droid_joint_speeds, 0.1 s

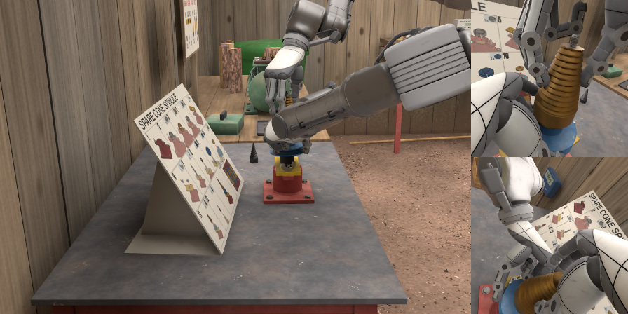R joints 87 59 -94 119 66 -38 38, 616 -79 211, -1 -1 -100, 60 80 -1, 34, tips 14 23 134, 26 72 135, 7 73 136, -11 45 61. L joints 69 42 -87 87 -89 9 -135, 607 -75 123, -22 -68 -70, -93 35 -5, 43, tips 12 -12 133, 26 -95 135, 7 -49 67, -11 -47 60. Torso joints 711. Base. Camera 665 1177 474, 6 -96 -29, -100 -5 -3

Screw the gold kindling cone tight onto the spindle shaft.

[-0.22, -0.35, 0.32, 0.24, -0.83, -1.77, 2.39, 0.82, 0.000, 0.000, 0.000, 0.000, 0.000, 0.000, 0.000, 0.000, 0.000, -0.010, 0.006, -0.004, 0.03, 0.02, 0.00, 0.02, 0.01, 0.01, 0.02, 0.73, 0.000, 0.000, 0.000, 0.000, 0.000, 0.000, 0.000, 0.000, 0.000, 0.000, 0.000, 0.000, -0.015, 0.000, 0.000, 0.00]
